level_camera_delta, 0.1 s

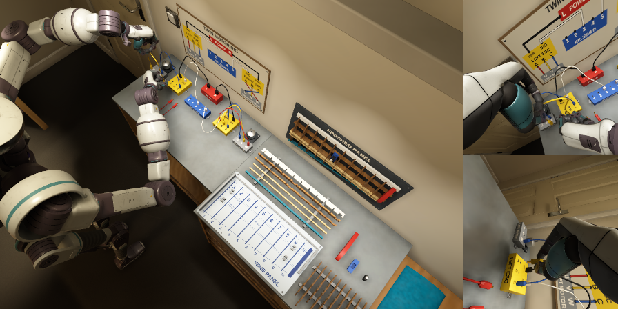R -368 1315 1057, 49 69 54, -57 -22 79, 0, tips 21 43 153, 24 70 155, 9 55 84. L -397 1115 1071, -1 100 0, -70 -1 -72, 0, tips 24 -50 135, 28 -65 136, 9 -56 79. Base. Camera 1421, -1 90 43, 100 1 0

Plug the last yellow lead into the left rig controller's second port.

R509508516500520497500t501509497i501491497m500500497 L493535519500500500500t502484491i503513492m500500500
